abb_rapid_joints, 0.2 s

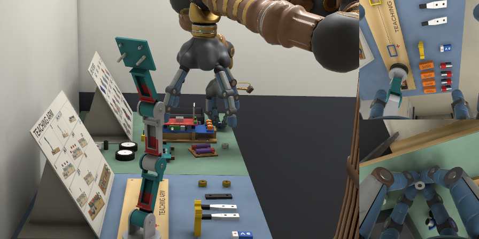R joints -14 94 125 129 -69 -61 -150, 389 -494 24, 0 0 -100, 86 51 0, 9, tips 0 -14 178, 15 -1 178, 1 15 178, -13 0 178. L joints 76 88 -80 135 95 -98 98, 480 333 287, 0 0 -100, -78 -63 0, 195, tips 0 110 179, 110 0 179, 0 -110 179, -110 0 179. Torso joints 389. Base. Camera 506 1751 652, 2 -96 -27, -100 -2 2
T_ROB_R: MoveAbsJ [-13.6,93.9,125.3,128.7,-69.0,-60.6,-150.0], vmax, fine, tool0;
T_ROB_R: g_MoveTo 8.9;
T_ROB_R: Set_thumb [0.0,-13.9,177.8];
T_ROB_R: Set_index [15.4,-0.7,178.2];
T_ROB_R: Set_middle [1.1,14.6,178.3];
T_ROB_R: Set_ring [-13.1,0.5,178.1];
T_ROB_L: MoveAbsJ [75.5,88.0,-80.3,134.9,95.2,-97.8,98.4], vmax, fine, tool0;
T_ROB_L: g_MoveTo 195.4;
T_ROB_L: Set_thumb [0.0,109.8,178.8];
T_ROB_L: Set_index [109.8,0.0,178.8];
T_ROB_L: Set_middle [0.0,-109.8,178.8];
T_ROB_L: Set_ring [-109.8,0.0,178.8];
Set_torso [389.4];
Set_base [0.0,0.0,0.0];

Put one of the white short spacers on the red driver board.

T_ROB_R: MoveAbsJ [-14.8,96.4,122.9,130.6,-72.0,-61.4,-149.3], vmax, fine, tool0;
T_ROB_R: g_MoveTo 0.0;
T_ROB_R: Set_thumb [0.0,-1.2,170.5];
T_ROB_R: Set_index [-5.1,-0.2,165.6];
T_ROB_R: Set_middle [-0.5,-6.3,164.8];
T_ROB_R: Set_ring [5.9,-0.4,166.1];
T_ROB_L: MoveAbsJ [75.6,88.0,-80.3,135.0,95.3,-97.8,98.4], vmax, fine, tool0;
Set_base [0.0,0.2,0.0];
